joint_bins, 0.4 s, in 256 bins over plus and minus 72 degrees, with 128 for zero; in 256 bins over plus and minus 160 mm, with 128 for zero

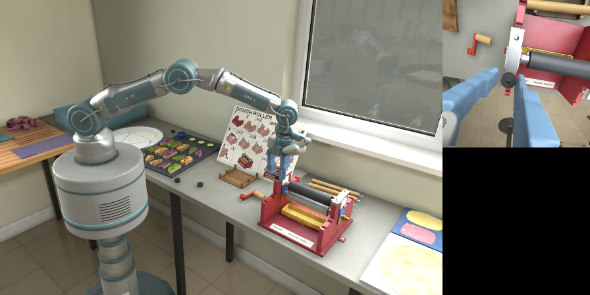R joints 132 60 53 0 68 127, -460 -548 189, 1 0 -100, -98 -19 -1, 34. Torso joints 253. Base. Camera -1288 225 838, 77 -47 -43, -53 -85 0

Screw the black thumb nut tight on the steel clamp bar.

127 122 133 127 128 123 96 128 128 128 128
